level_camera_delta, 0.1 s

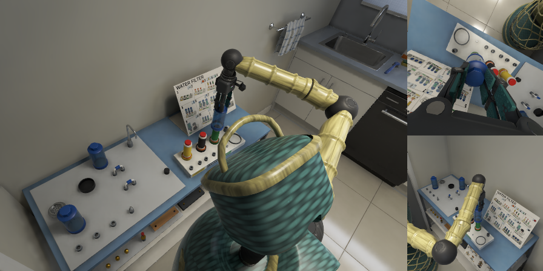R 167 686 840, 0 100 0, -61 0 -79, 35. Camera 986, 8 73 67, 99 -11 0

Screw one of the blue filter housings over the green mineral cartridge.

R501519500500498500486
